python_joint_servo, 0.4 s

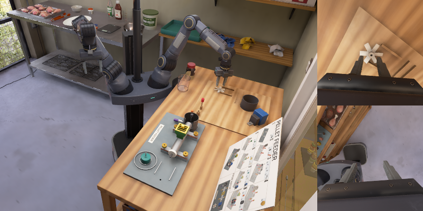R joints -32 -13 -24 88 -26 105 2, 301 -339 250, 0 0 -100, 0 -100 0, 70. L joints 9 11 -27 91 -13 68 133, 369 477 62, -1 0 -100, 27 96 0, 35. Torso joints 586. Base. Camera 1461 -410 910, -73 29 -62, 34 94 5
right.servo_j([-0.561, -0.220, -0.423, 1.544, -0.451, 1.825, 0.038])
right.gripper.move(0.070)
left.servo_j([0.154, 0.195, -0.478, 1.595, -0.219, 1.182, 2.323])
left.gripper.move(0.035)
torso.move(0.586)
base.move(0.000, 0.000, 0.000)

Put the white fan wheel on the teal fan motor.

left.servo_j([0.168, 0.205, -0.485, 1.610, -0.209, 1.146, 2.320])
